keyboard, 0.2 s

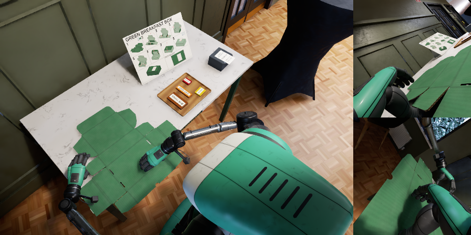R -84 1062 395, -25 96 16, -76 -8 -65, 86, tips 16 -4 124, 21 97 125, 4 97 125, -13 98 122, -27 96 106. L -398 1039 383, 0 71 70, -1 70 -71, 62, tips 14 -8 125, 21 -85 126, 4 -85 125, -13 -86 122, -28 -88 110. Base. Camera 1864, 3 85 53, 100 -3 0

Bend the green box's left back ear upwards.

R> a10 r9 w15 k1 l3 x1 L> x1
